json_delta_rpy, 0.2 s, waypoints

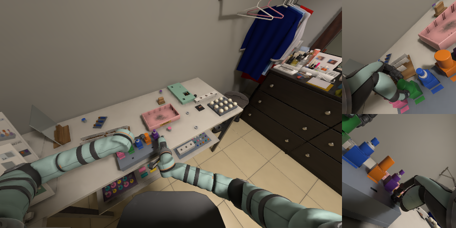R 439 61 53, 57 11 -82, 81 14 58, 0, tips 11 38 101, 21 38 103, 1 42 105. L 393 238 110, 0 -1 -100, -76 -65 0, 30, tips 13 -18 105, 20 -60 105, 6 -60 105. Base. Head 0 45. Camera 92 1 672, 68 0 -73, 0 -100 0

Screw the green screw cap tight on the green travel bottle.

{"right": {"position": {"x": 1.2, "y": -1.2, "z": -3.5}, "rotation": {"roll": -0.3, "pitch": 0.2, "yaw": -0.1}, "thumb": {"thumb_x": 1.5, "thumb_y": 0.2, "thumb_z": 0.8}, "index": {"index_x": -1.0, "index_y": -1.0, "index_z": -0.1}, "middle": {"middle_x": 1.2, "middle_y": -2.5, "middle_z": -1.0}}, "left": {"position": {"x": 0.1, "y": 0.3, "z": -0.7}, "rotation": {"roll": 0.3, "pitch": 0.2, "yaw": -0.1}, "thumb": {"thumb_x": 0.1, "thumb_y": -0.4, "thumb_z": 0.0}, "index": {"index_x": 0.0, "index_y": 0.8, "index_z": 0.0}, "middle": {"middle_x": 0.0, "middle_y": -0.1, "middle_z": 0.0}}, "base": {"forward": 0.2, "left": 0.0, "turn_left": 0.0}}
